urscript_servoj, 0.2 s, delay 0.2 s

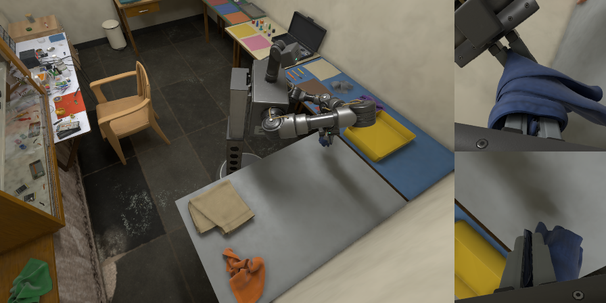R joints 113 5 -120 127 -68 -18 125, 474 -108 956, 42 -5 -91, -90 10 -42, 7. L joints 34 14 -32 90 -64 18 139, 476 -58 965, -12 -99 0, -29 4 -96, 7. Torso joints 732. Base. Camera -115 -977 2038, -3 56 -83, 100 7 1
servoj([1.9785, 0.0904, -2.0998, 2.2195, -1.1948, -0.3079, 2.1779]) # right
rq_move(239) # right
servoj([0.5970, 0.2454, -0.5634, 1.5707, -1.1103, 0.3072, 2.4346]) # left
rq_move(238) # left
set_torso([0.732])
set_base([0.000, 0.000, 0.0000])

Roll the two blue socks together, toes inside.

servoj([1.9784, 0.0902, -2.1003, 2.2192, -1.1959, -0.3072, 2.1783]) # right
rq_move(242) # right
servoj([0.5979, 0.2613, -0.5560, 1.5711, -1.1186, 0.3234, 2.4340]) # left
rq_move(235) # left
set_base([0.000, 0.000, 0.0003])
